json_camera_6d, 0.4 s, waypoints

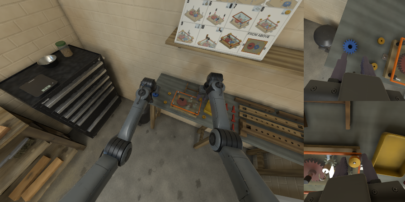R 378 -18 784, 0 56 83, 98 18 -12, 35. L 26 -73 782, 22 11 97, 95 19 -23, 35. Base. Head 0 56. Camera 708, 0 -56 -83
{"right": {"position": [0.378, -0.018, 0.784], "rotation": [0.214, -0.810, 0.546, 0.977, 0.177, -0.121], "gripper": 0.035}, "left": {"position": [0.026, -0.073, 0.782], "rotation": [0.213, -0.975, 0.064, 0.953, 0.193, -0.234], "gripper": 0.035}, "base": [0.000, 0.000, 0.000], "head": [-0.002, 0.978]}

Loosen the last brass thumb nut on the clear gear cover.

{"right": {"position": [0.379, -0.017, 0.784], "rotation": [0.917, -0.329, 0.224, 0.398, 0.761, -0.512], "gripper": 0.035}, "left": {"position": [0.026, -0.073, 0.782], "rotation": [0.213, -0.975, 0.064, 0.953, 0.193, -0.234], "gripper": 0.035}, "base": [0.000, 0.000, 0.000], "head": [-0.002, 0.978]}
